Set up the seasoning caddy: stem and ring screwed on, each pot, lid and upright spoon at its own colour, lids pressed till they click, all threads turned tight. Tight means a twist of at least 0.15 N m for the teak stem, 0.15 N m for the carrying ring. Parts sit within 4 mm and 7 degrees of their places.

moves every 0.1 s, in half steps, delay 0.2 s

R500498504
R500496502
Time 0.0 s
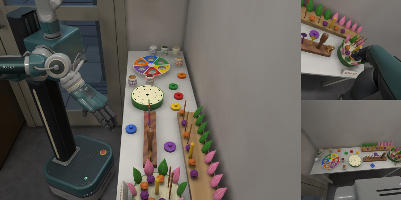C540 R457650402500600501593500464096t515488623i521606624m504606625r487607622l472604602e352597397

R498486502e498492498
R498472504e496478498
R498460504e498466498
R500452504e498460500
R500448502e498460500
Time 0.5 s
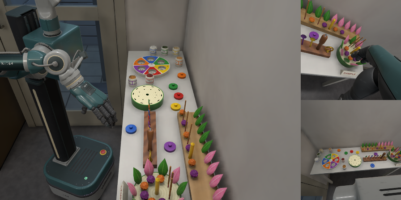C540 R457646402500600501593501464096t515488623i521606624m504606625r487607622l472604602e352594397

R500452502e498462498
R500454502e498462498
R498458504e498464498
R498458504e496464498
R500458504e498464498
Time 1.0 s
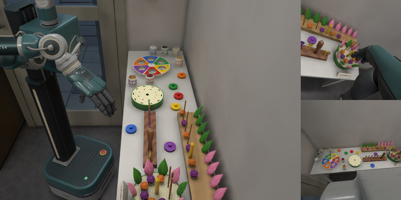C540 R457632402500600501593501464096t515488623i521606624m504606625r487607622l472604602e352580397

R500460502e498464498
R500458502e498464498
R498458504e496464498
R498458504e498464498
R498458504e498464498
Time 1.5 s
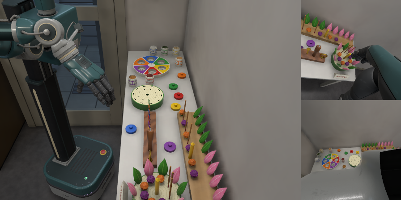C540 R457622402500600501593501464096t515488623i521606624m504606625r487607622l472604602e352571397

R500458502e498464498
R500464504e498466496
R500472504e498466494
R498484504
hold
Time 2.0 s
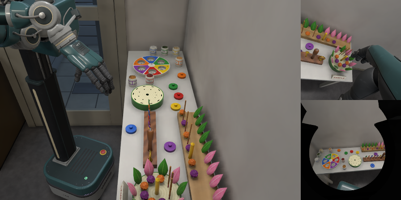C540 R457612402500600501593500464096t515488623i521606624m504606625r487607622l472604602e352558397

hold
hold
hold
hold
B500504502
B499513508
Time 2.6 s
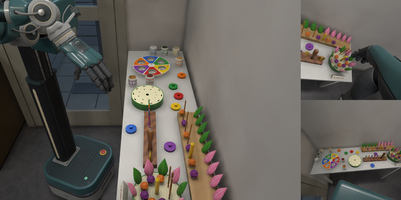C540 R457611402500600501593501464096t515488623i521606624m504606625r487607622l472604602e352558397

B497526516
B495539524
B494550530
B493558534
B492563537
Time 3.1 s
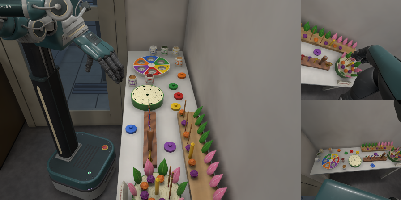C540 R467611422500600501596501470096t515488623i521606624m504606625r487607622l472604602e363557410

B492564538
B492562538
B492558536
B493551532
B495542526
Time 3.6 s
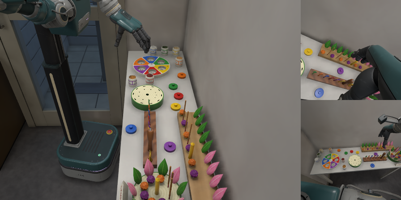C540 R485611468499600501599501484096t515488623i521606624m504606625r487607622l472604602e383558441

B496531519
B498519511
hold
hold
hold
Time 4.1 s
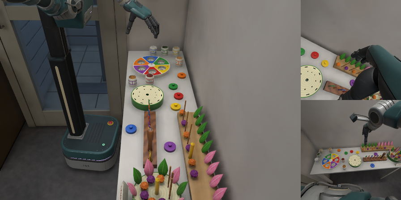C540 R491611489499600501600501490096t515488623i521606624m504606625r487607622l472604602e391558455

hold
hold
hold
hold
hold
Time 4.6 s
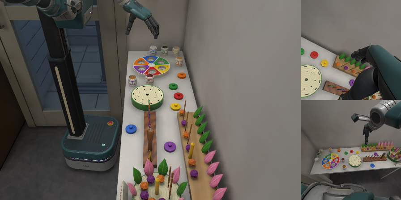C540 R491611488500600501600501490096t515488623i521606624m504606625r487607622l472604602e391558455

hold
hold
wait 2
Ri501500500r500487501l500497502
Ri502500500m501500500r500460494l502476507
Ri502500500m502500500r502439468l506444494
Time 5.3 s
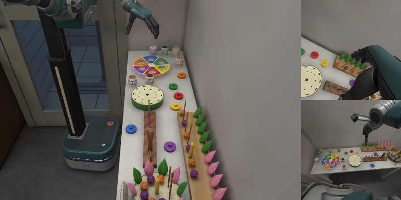C540 R491611488500600501599501490096t515488623i521606624m504606625r487607622l472604602e391558456

Rm502500500r503450451l507439465
Rr502476453l504463454
Rr501496474l501491465
Rr500500491l500500488
Rl501500498
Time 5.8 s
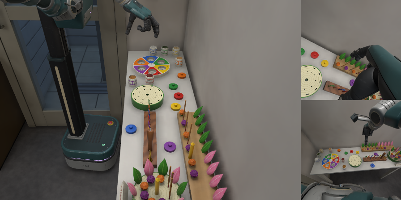C540 R491611488499600501599501490096t515488623i523606624m506606625r490540576l479538575e391558456

R498500501r500500499l501500498
R497506497500502500500l500501497
R496514491e498524487
R496522484501504502500e499536481
R494532477501506502500e500546477
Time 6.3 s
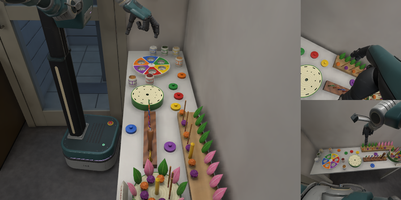C540 R491612487499600501599501489096t515488623i523606624m506606625r490540566l479538561e391558455

R495544474501508504500l501500500e499554473
R493554473503508505500e502566471
R495566476503510505500e504578470
R495574480502510507500e508584471
R498584487502508507500e513594475
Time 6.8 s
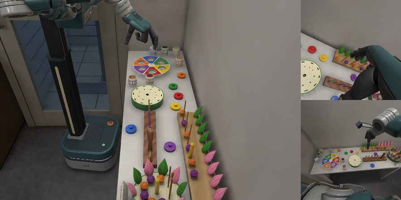C540 R490622481496600503599504484096t515488623i523606624m506606625r490540566l479539560e391570449

R501590496502508507500e519604478
R504594509502506509500e529606485
R506596523500504508500e532610490
R510598538500504506500e535608500
R516592554499502504500e545604509
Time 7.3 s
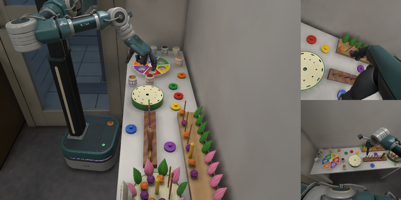C540 R489645478490599506597511477096t515488623i523606624m506606625r490540566l479539560e396596443

R517586565497500503500
R518580576497498503500
R521568585498496501500
R521556593497496497500e559586542
R519544599495494495500e560574546
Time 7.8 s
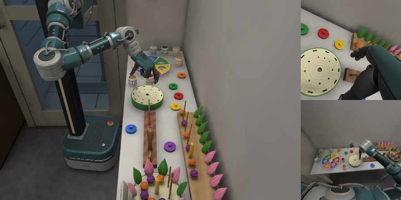C540 R494671494485599505596516476096t515488623i523606624m506606625r490540566l479539560e412632449

R519532601496494493500e558568550
R518522599498494493500e555560553
R516512596498494491500
R512504589496494491500
R508500581496496491500
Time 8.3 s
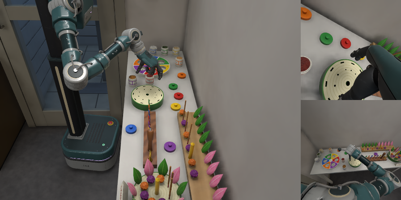C540 R499680520490599502598510481096t515488623i523606624m506606625r490540566l479539560e428650463

R507496571498496491500
R504494559500496492500
R502494544500496494500
R499494531499498496500
R499496518
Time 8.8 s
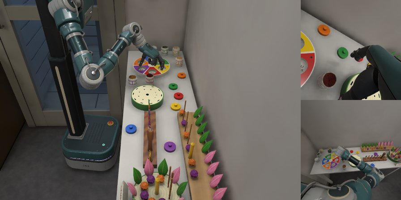C540 R502680538498600500599502485096t515488623i523606624m506606625r490540566l479539560e437658475

R500498508501500498500
hold
hold
hold
hold
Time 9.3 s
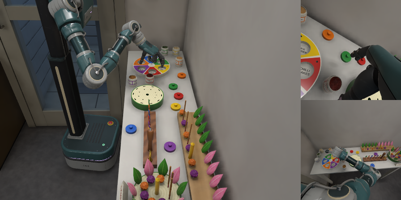C540 R502680541500600500599500485096t515488623i523606624m506606625r490540566l479539560e438658477

hold
R497498503
R496498505
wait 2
R498500501i500498501
R496506499t500506501i500491501m500494500
R493512494t500511501i500486501m500488500
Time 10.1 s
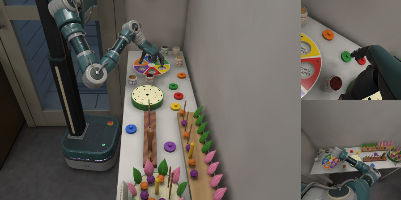C540 R502679542500600500599500485096t515488623i523605624m506606625r490540566l479539560e438658477

R491522493t500511501i501488500m500488500
R491528493t500512500i501491500m500488500
R493532496t500505500i500496500m500495500e482500489
R496530499t500505500i500497500m500495500e486500490
R498524499t500506500i500498500
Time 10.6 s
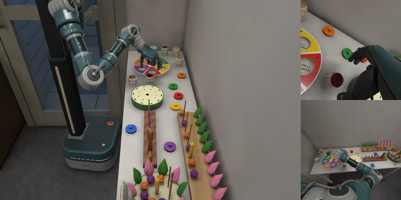C540 R500685540500600500599500485072t515502624i524589626m506591625r490540566l479539560e435659475

R498516501t500517500i500493500m500493499r500500498l500500498
Rt500504500i500498500m500498500r500500501l500500499
Rt500496500i500502500m500501500r500500501l500500501
R499500502l500500501
Rm500501500
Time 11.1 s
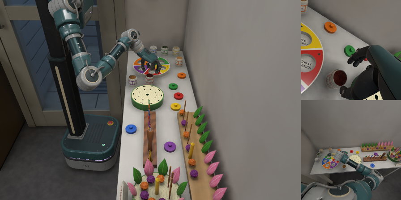C540 R500689540500600500599500485059t515511625i524585626m506586625r490540566l479539559e432660474

hold
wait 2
R496510507t500505500i500496500m500495500
R495522511
R497538510498500499500t500505500i500496500m500495500
R499546504t500504500i500496500m500495500
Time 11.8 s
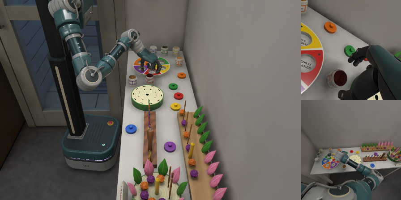C540 R500690540500600500599500485064t515507624i524586626m506586625r490540566l478539560e432660474

R499542502t500504500i500495500m500495500
R498532501t500504500i500495500m500495500
R498516501t500504500i500495500m500495500
Rt500504500i500495500m500499500
R499500502t500504500i500494500m500501500
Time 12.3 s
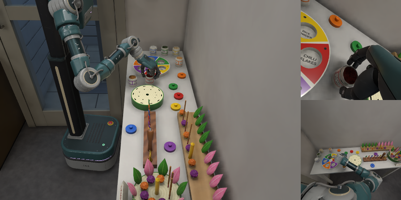C540 R500700541500600499599500485049t515514624i524579626m506578625r490540566l478539560e429663476

Rt500499500i500497500
Rt500506499i499497499m500496499r500500499l500500499
Rt501513498i499494499m500493499r500500497l501500497
Rt502519497i499492498m500491498
R497498503t502517497r500500497l501501497
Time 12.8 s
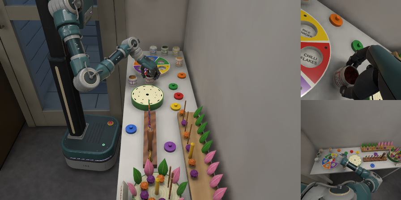C540 R500701541500600499599500485044t515516624i524575625m506576625r490540566l478539559e429663476

R497492503t501518497i499490498m500491498r500500497l501501497
R499484502r500500497
R499472502r500500497l500500498
R499464502r500500497l500500498
R499466504
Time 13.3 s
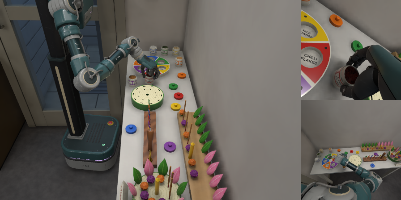C540 R500700541500600500599500485042t515517624i524574625m506575625r490540561l479540555e429663476

R498476501r500501497l500501498e508490494
R498486501e504490493
Re502494494
hold
Rt502518497r499501499l500501499
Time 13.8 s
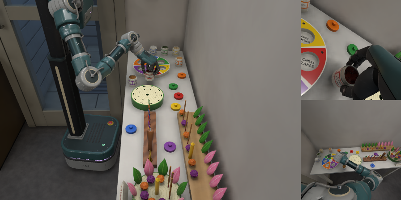C540 R500693541500600500599500485042t515517624i524574625m506575625r490541557l479541552e431661475

R499496504
R500486515
R504474530r500502499
R507476554
R512482574
R514492583
